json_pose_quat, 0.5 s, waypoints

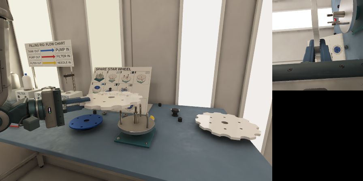R 527 -94 1033, 63 -78 -3, -3 1 -100, 10. Base. Camera 112 -314 1172, 97 11 -23, 11 -99 -2
{"arm": {"position": [0.527, -0.094, 1.033], "rotation": [0.225, -0.244, 0.674, -0.660], "gripper": 0.010}, "base": [0.000, 0.000, 0.000]}

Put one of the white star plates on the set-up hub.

{"arm": {"position": [0.500, -0.159, 1.049], "rotation": [0.190, -0.204, 0.682, -0.676], "gripper": 0.000}}
